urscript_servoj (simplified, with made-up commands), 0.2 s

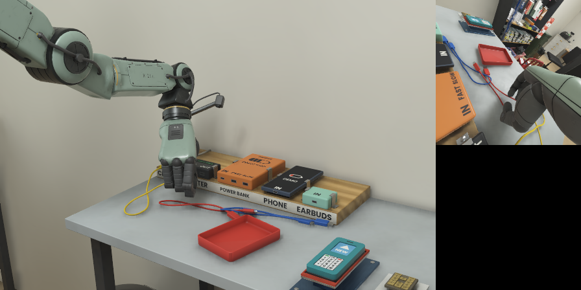R joints -23 45 33 -22 -106 150, 632 135 32, 9 -2 -100, -59 -81 -4, 7, tips 22 38 129, 24 75 131, 8 53 89, -13 48 80. Torso joints 717. Base. Camera 80 -916 543, 48 81 -32, 85 -52 -3
servoj([-0.4045, 0.7845, 0.5733, -0.3775, -1.8473, 2.6234])
rq_move(241)
set_thumb([0.022, 0.038, 0.129])
set_index([0.024, 0.075, 0.131])
set_middle([0.008, 0.053, 0.089])
set_ring([-0.013, 0.048, 0.080])
set_torso([0.717])
set_base([0.000, 0.000, 0.0000])

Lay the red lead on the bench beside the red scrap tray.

servoj([-0.4043, 0.7728, 0.6167, -0.3815, -1.8760, 2.6112])
set_thumb([0.022, 0.038, 0.128])
set_index([0.024, 0.074, 0.131])
set_middle([0.008, 0.053, 0.090])
set_ring([-0.013, 0.049, 0.080])
set_torso([0.692])
